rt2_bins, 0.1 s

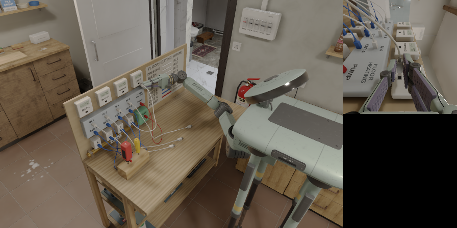R 879 -2 1135, 41 91 0, 0 0 100, 13. Base. Camera -51 908 1919, 49 -62 -62, -78 -63 1

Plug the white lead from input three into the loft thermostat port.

0 130 128 128 128 128 129 254 128 128 128
